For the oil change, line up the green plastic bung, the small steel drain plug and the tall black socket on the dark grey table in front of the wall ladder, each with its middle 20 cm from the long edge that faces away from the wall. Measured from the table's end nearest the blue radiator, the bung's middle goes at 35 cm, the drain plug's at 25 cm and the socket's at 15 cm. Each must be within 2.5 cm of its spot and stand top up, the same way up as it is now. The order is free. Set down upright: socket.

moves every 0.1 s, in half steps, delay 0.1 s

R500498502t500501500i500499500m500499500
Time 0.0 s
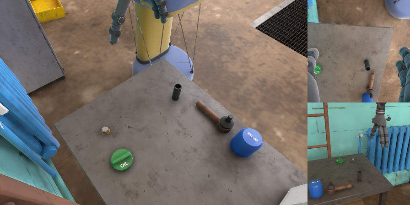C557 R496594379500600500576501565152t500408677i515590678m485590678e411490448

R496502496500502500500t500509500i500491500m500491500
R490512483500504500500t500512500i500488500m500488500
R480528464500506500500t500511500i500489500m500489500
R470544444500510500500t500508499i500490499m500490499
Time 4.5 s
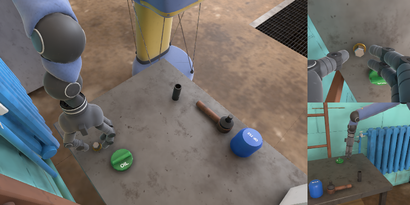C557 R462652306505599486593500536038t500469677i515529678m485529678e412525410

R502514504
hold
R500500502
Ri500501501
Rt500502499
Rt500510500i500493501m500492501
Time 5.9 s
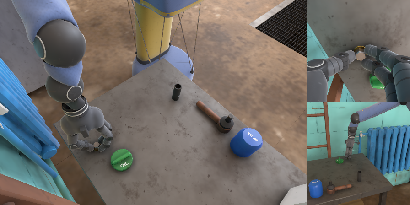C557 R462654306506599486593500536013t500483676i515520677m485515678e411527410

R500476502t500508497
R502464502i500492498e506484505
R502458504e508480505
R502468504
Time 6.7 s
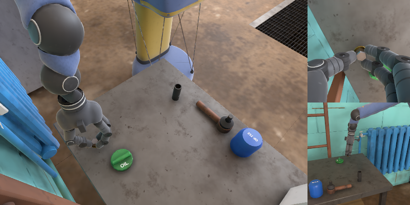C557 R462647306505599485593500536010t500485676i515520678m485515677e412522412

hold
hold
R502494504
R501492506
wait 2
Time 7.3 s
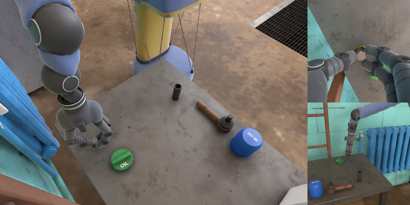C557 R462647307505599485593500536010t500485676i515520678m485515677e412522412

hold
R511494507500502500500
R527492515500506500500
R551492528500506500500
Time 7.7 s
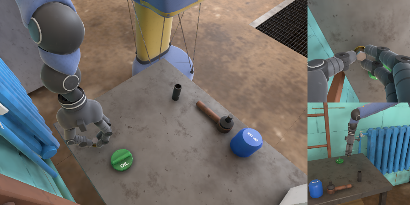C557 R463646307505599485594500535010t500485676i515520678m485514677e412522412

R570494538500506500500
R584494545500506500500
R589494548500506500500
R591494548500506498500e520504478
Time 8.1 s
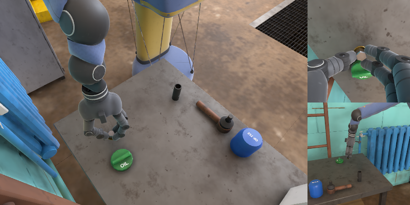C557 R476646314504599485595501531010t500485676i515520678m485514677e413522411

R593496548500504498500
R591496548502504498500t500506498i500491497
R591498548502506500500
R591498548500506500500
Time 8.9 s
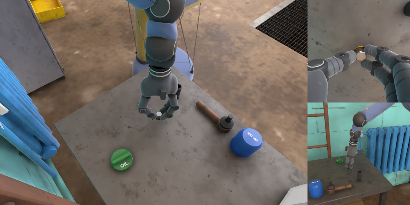C557 R515647333503599484597501522011t500484676i515520678m485514677e428518400

R532526520
R511526507
R502520504
R500510502500502498500
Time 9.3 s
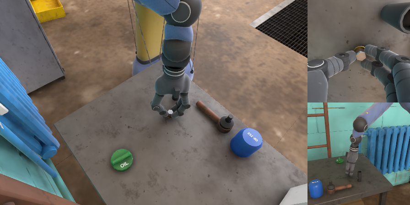C557 R524652337503599484598501520011t500484676i515520678m485514677e435518395

hold
R502496502500500500500
hold
R500496502t500505498i500493498m500497499
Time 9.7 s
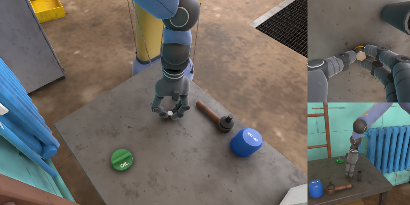C557 R524654338503599484598500519011t500484676i515520678m485514677e435519394

Rt500502500i500498500m500499500
Rt500499500i500501500m500501500
Rt500498500i500502500m500502500
Rt500497500i500503500m500504500
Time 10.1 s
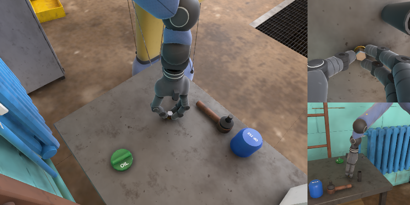C557 R524654337503599485598500519013t500483676i515521678m485515677e435519395

Rt500496500i500504500m500505500
Rt500486500i500513500m500514501
Rt500479500i500520500m500521501
Rt500474500i500525500m500527501
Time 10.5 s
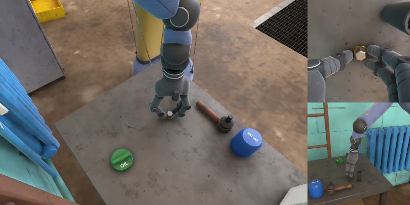C557 R524654337503599485598500519030t500474677i515529678m485524678e435519395

Rt500475500i500527500m500526500
Ri500521500
Ri500515499
Ri500505499m500504500
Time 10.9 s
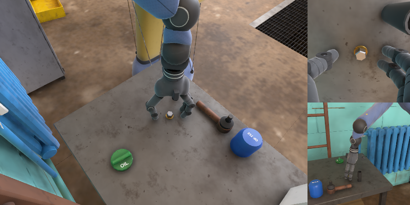C557 R524654337503599485598500519086t500447677i515557678m485551678e435519395

Ri500496500
R500494502i500493500
R500482502
R500466502
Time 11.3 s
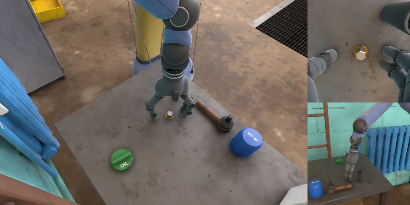C557 R524654337503599485598500519087t500445677i515556678m485554678e435519395

R492444495
R482430484502504500500
R464436462506512501500
R448454444508518501500
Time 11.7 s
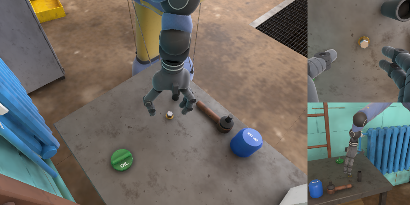C557 R521642335503599485598499517087t500445677i515554678m485554678e432515399

R437472431508518501500
R431484430508518501500
R431490430508516503500
R429494430506514503500
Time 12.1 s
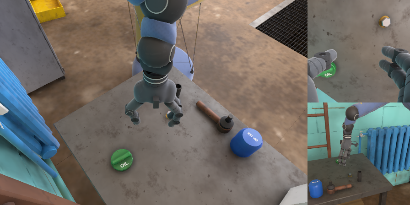C557 R507637320502600492600498504087t500445677i515554678m485554678e431515400

R429494430506516503500
R431496430506518501500
R435496435506516503500
R440498441504514502500
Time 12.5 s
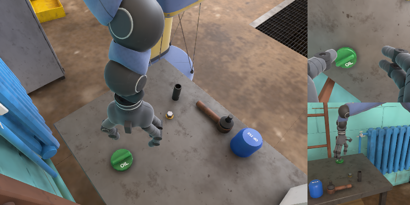C557 R493637305501600497600499492087t500445677i515554678m485554678e434517397

R455496455502512502500
R471496473502508502500
R487494489
hold
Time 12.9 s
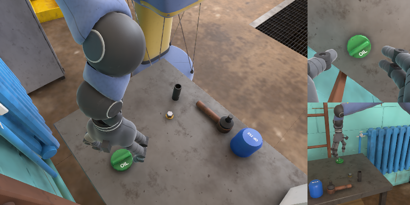C557 R484637296500600501599500485087t500445677i515554678m485554678e438518393

hold
R500498504
hold
hold
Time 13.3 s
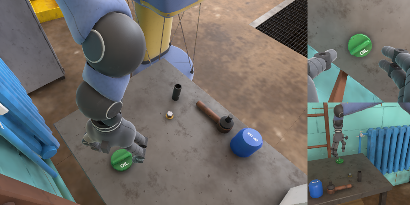C557 R484637296500600500599500485087t500445677i515554678m485554678e439518393

hold
hold
R500496502
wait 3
R502510504
R502524502
R502544502
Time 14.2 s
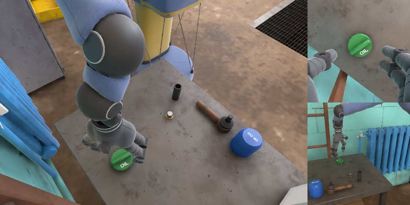C557 R484638296500600500599500485087t500445677i515554678m485554678e439518393

R502554502
R502554504
R500542504
R502528502
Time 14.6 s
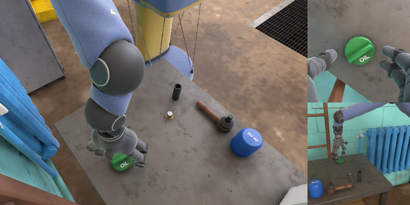C557 R484649296499600500599501485087t500445677i515554678m485554678e439524390

R500520502
R500510504
hold
hold
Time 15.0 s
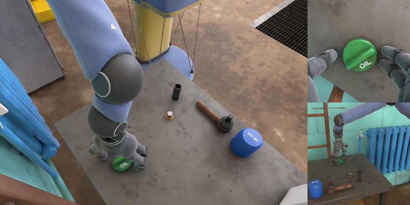C557 R484655296499600500599501485087t500445677i515554678m485554678e438526388

hold
Rt500504500i500495500m500496500
Rt500512500i500488500m500488500
Ri500488500
Rt500512500i500488500m500488500
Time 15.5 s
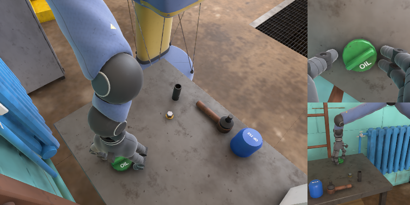C557 R484655296500600500599500485079t500449677i515550678m485550678e438526389

Rt500502500i500498500m500498500
Rt500506499i500496500m500496499
Rt500511498i500493499m500492499
Rt500514497i500490498m500489498
R500494502
R500482502t500514497i500489498m500487498
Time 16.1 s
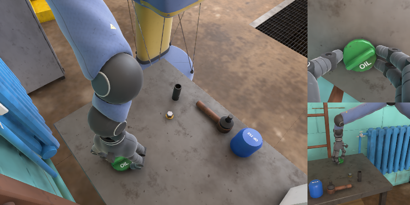C557 R484655296500600500599500485062t500458676i515541678m485542678e438526389

R502468502
R502460502m500488498
R500462502
R500474502
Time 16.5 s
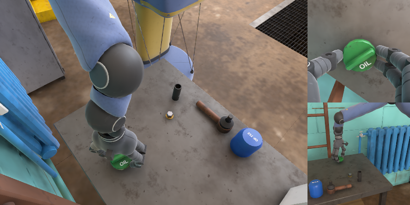C557 R484649296500600500599500485061t500458676i515541678m485542678e438524390

hold
hold
hold
R515494508
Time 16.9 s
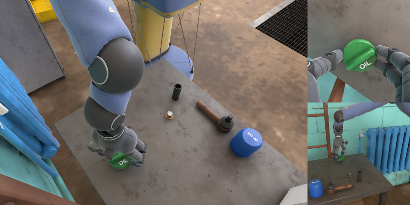C557 R484647296500600500599500485061t500458676i515541678m485542678e438523390

R533490516
R555490526
R575492534e527492489
R590494538e534492486
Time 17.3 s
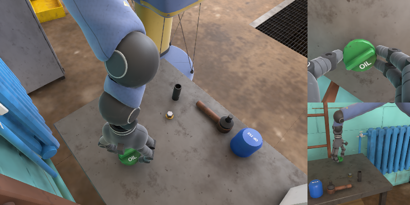C557 R493646299499600500599501485061t500458676i515541678m485542678e440522390

R596496541e538492484
R598496541
R600496543
R598498543
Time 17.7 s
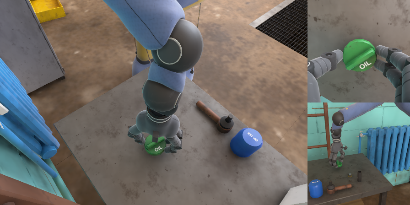C557 R513646307499600500599501485061t500458676i515541678m485542678e448518388

R596502541
R594506538
R588510538
R563520529
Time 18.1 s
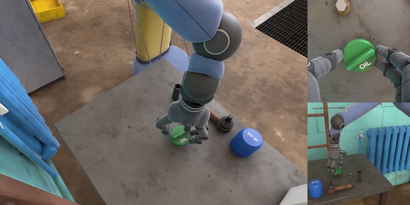C557 R534648315499600500599501485061t500458676i515541678m485542678e458516384

R536526518
R515528510
R504522504
R500510502
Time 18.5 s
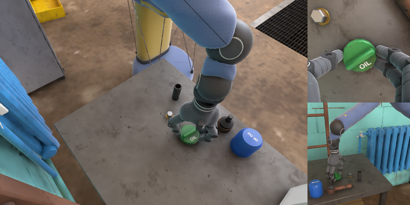C557 R541654318499600500599501485061t500458676i515541678m485542678e464517381

hold
hold
hold
R500496502
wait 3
R500496502t500507499i500494499m500494499
Rt500501500i500499500m500499500
Rt500498500i500502500m500502500
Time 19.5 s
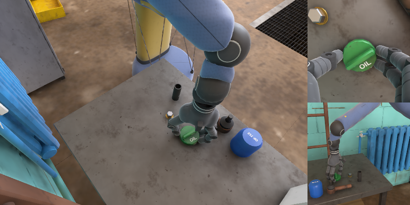C557 R541655318500600500599500485062t500457676i515541678m485542678e464518381

Rt500498500i500503500m500503500
Rt500497500i500504500m500504500
R500496502t500492500i500508500m500508500
Rt500489500i500510500m500509500
hold
Rm500504500
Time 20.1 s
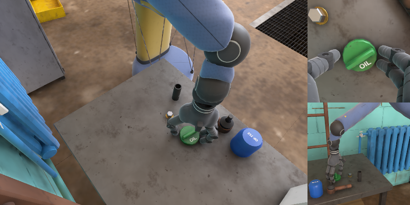C557 R541655318500600500599500485078t500449677i515549678m485550678e464518381

hold
R500488502
R500472502
R500448504
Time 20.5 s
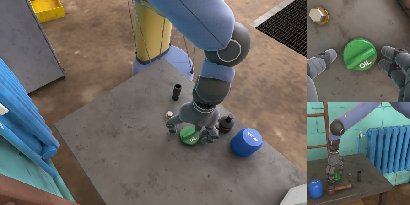C557 R541653318500600500599500485087t500444676i515554678m485553678e464518381

R499422506
R498408520
R494406540
R487418561
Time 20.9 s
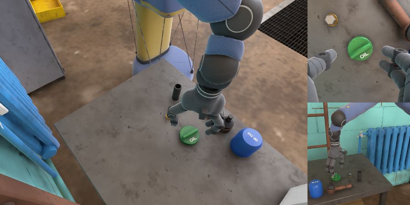C557 R540638321500600499599500485087t500444676i515554678m485554678e461512386

R481436580
R476456594
R475474604
R475486604
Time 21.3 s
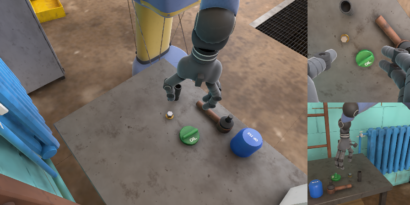C557 R536626337500600499599500485087t500444676i515554678m485554678e449506394

R477494600
R481496584
R485498563
R492500537
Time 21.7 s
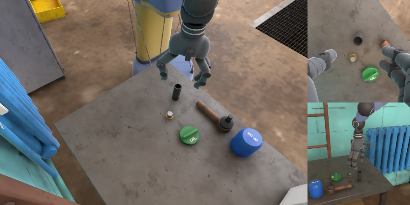C557 R531625356500600498599500485087t500444676i515554678m485554678e436508401

R498500518
hold
hold
hold
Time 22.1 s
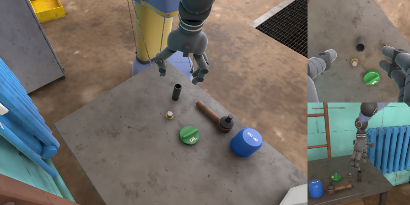C557 R531625359500600499599500485087t500444676i515554678m485554678e434509402

hold
hold
R502498504
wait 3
R502510502t500509500i500491500m500492500
